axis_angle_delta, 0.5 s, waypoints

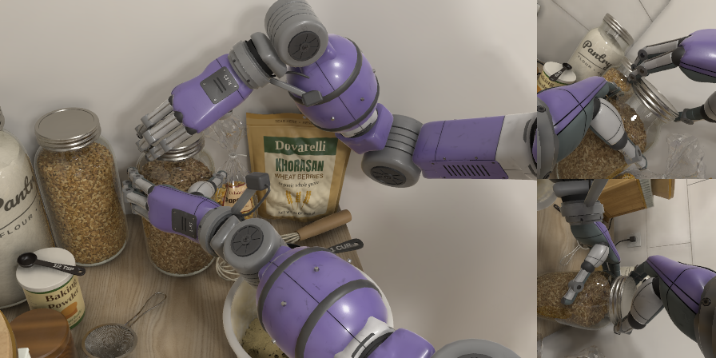R 580 -372 1146, 46 -48 -75, 73 69 1, 81, tips 9 4 125, 20 99 125, 4 100 125, -12 92 122. L 585 -365 1081, -4 -97 -22, -100 6 -5, 96, tips 15 16 122, 21 -114 119, 4 -114 121, -13 -112 120. Camera 557 304 1583, -12 -78 -61, -99 14 2

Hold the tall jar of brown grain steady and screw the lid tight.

right position: 0.0 -0.2 -0.8; rotation: -0.01 0.06 -1.00 22.8; gripper: 6.7; thumb: 1.4 4.3 -0.7; index: 0.0 -3.1 0.0; middle: 0.0 -1.9 0.0; ring: 0.0 0.0 0.0
left position: 0.0 -0.3 0.1; rotation: 0.99 0.04 -0.10 0.2; gripper: 9.3; thumb: 0.2 -4.7 0.1; index: -0.1 2.8 0.7; middle: 0.0 1.6 0.2; ring: 0.1 1.0 0.3
